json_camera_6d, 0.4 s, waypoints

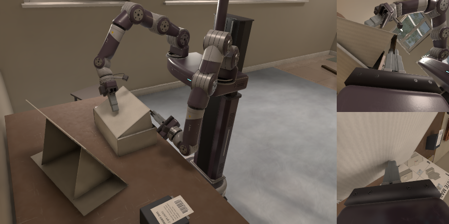R -247 -16 1133, 28 96 -4, 46 -18 -87, 0. L -64 11 1115, -66 -60 44, 71 -70 10, 2. Base. Camera 725, 5 -86 -50
{"right": {"position": [-0.247, -0.016, 1.133], "rotation": [0.840, -0.225, 0.494, 0.464, -0.175, -0.868], "gripper": 0.000}, "left": {"position": [-0.064, 0.011, 1.115], "rotation": [-0.249, -0.381, -0.890, 0.706, -0.700, 0.102], "gripper": 0.002}, "base": [0.000, 0.000, 0.000]}

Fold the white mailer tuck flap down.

{"right": {"position": [-0.246, -0.017, 1.133], "rotation": [0.840, -0.224, 0.494, 0.463, -0.178, -0.868], "gripper": 0.000}, "left": {"position": [-0.049, -0.010, 1.113], "rotation": [-0.491, -0.022, -0.871, 0.432, -0.874, -0.222], "gripper": 0.000}, "base": [0.000, 0.000, 0.000]}
